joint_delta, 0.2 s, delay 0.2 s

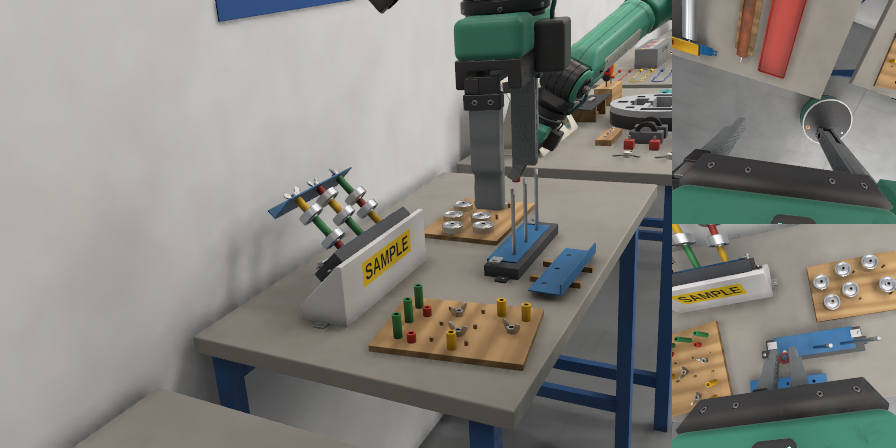R joints 111 54 -123 122 -117 64 81, 575 -271 206, 46 -5 -89, -10 -99 0, 15. L joints 23 110 -5 103 113 -104 10, 392 580 453, 0 0 -100, 0 -100 0, 110. Torso joints 723. Base. Camera 263 1134 611, 43 -84 -32, -90 -43 -10

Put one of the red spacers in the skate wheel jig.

R472495499484474480508486 L501500499500500500500500 B500500500
